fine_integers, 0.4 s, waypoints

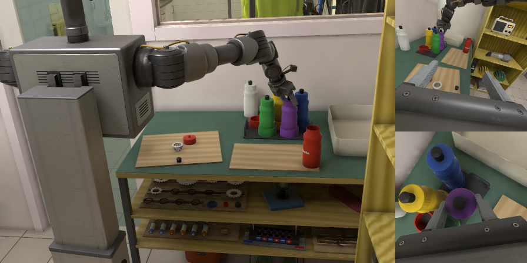R 716 -585 171, 39 -35 -85, -67 -74 0, 57. L 399 14 279, 18 -97 -18, -98 -18 0, 96. Base. Camera -1033 -645 830, 88 25 -41, 24 -97 -7
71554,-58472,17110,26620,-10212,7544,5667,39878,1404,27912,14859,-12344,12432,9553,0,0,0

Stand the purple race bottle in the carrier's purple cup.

71470,-58469,16986,26640,-10223,7530,7767,39890,1380,27903,14860,-12344,12430,9553,1,0,-3
